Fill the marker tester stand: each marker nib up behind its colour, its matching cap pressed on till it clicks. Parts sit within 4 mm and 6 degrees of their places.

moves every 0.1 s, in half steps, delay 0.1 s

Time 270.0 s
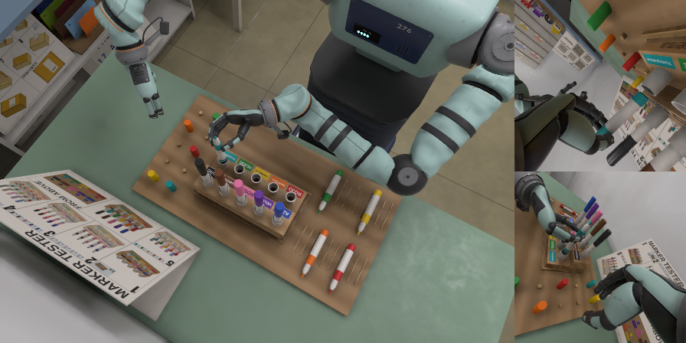C571 R440686357500600500522500402030t513518605i518561606m504561605e452654449 L476692334445501417583500445014t512473604i518447605m504446606e579690314

L508506503503500509500
L506512503
L502514500
L502510500
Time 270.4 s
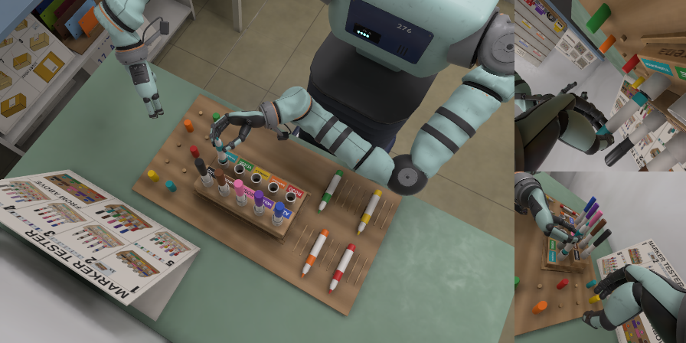C571 R440686357500600500522500402030t513518605i518561606m504561605e452654449 L477694334445500417583504445014t512473604i518447605m504446606e580692315

hold
hold
hold
L504510501t502493498
L502524500
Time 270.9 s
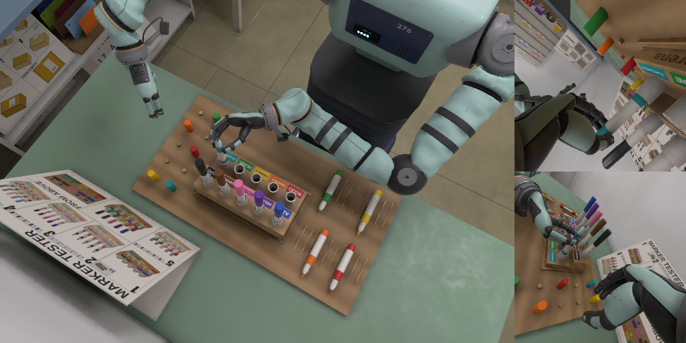C571 R440686357500600500522500402030t513518605i518561606m504561605e452654449 L477696334445501417583504445014t512473604i518447605m504446606e580693315

L502526500500500498500
L504522501
L504512501
hold
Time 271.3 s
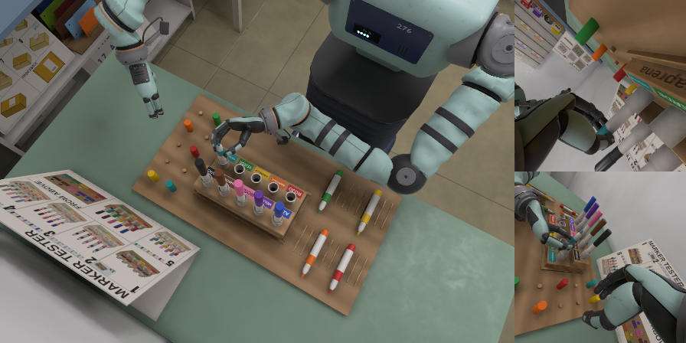C571 R440686357500600500522500402030t513518605i518561606m504561605e452654449 L477702334445501417583503445014t513473604i518447605m504446605e581696316

hold
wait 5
Lt501496499i500502499m500502499
L502498500t499500500i500501500m500501500
Lt500501500i500499500m500499500
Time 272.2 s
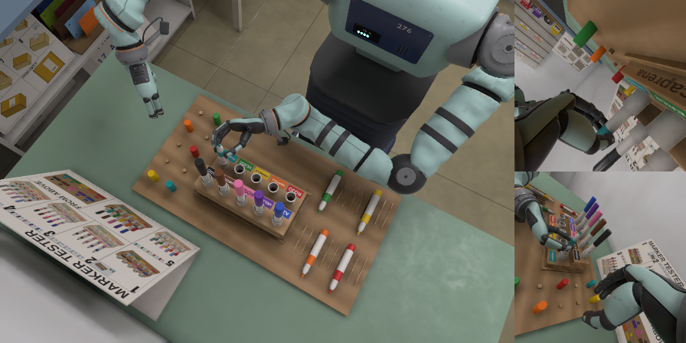C571 R440686357500600500522500402030t513518605i518561606m504561605e452654449 L477702334445501417583503445014t513473604i518447605m504446605e581696316

L504498503t500501500i500498500m500498500
L507494507t500502500i500497500m500497500
L514490514502500500500t500503500i500497500m500497500
L527486520509502495500t500504500i500496500m500496500e507500495
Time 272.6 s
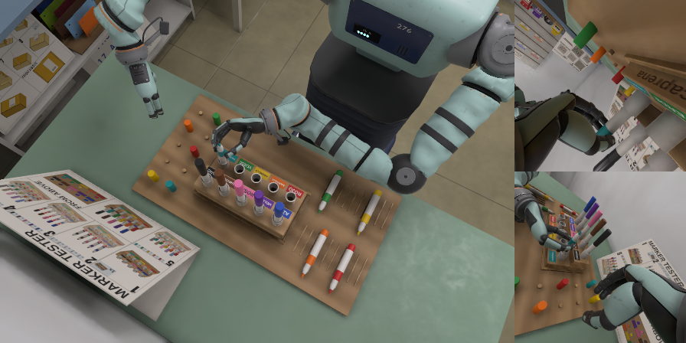C571 R440686357500600500522500402030t513518605i518561606m504561605e452654449 L477702334445501417583503445018t513475604i518445605m504444605e581696317

L539484520515502492500e516502488
L551486510524502487500t500502500e527508484
L559490499531502484500e536508477
L560492489531502482500t500501500
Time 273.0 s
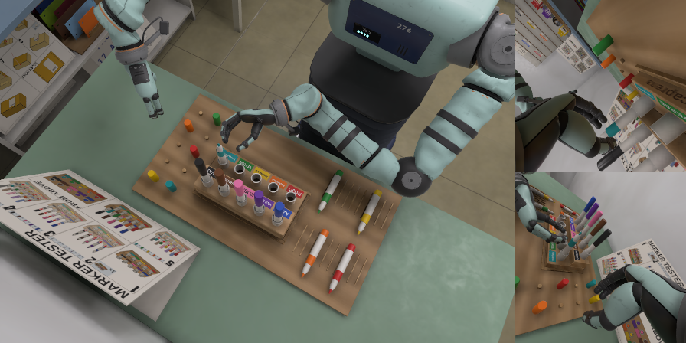C571 R440686357500600500522500402030t513518605i518561606m504561605e452654449 L485700338444514418583505444025t513479604i518441605m504441605e585697314

L560494481533502483500
L558496476533502483500
L558498474533502483500
L557498472533502483500
